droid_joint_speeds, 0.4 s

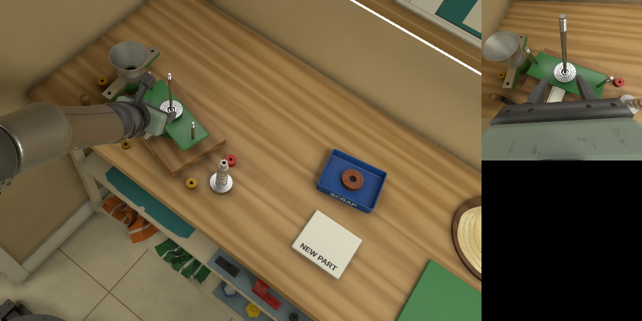R joints 28 37 29 111 4 -8 -28, 673 -8 133, 69 16 -70, 22 -98 0, 58. Torso joints 578. Base. Camera 225 -476 1052, 44 23 -87, 60 -79 10

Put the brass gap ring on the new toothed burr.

[-0.51, -0.18, -0.31, 0.50, 0.44, -0.52, 0.12, 0.66, 0.000, 0.000, 0.000, 0.000]
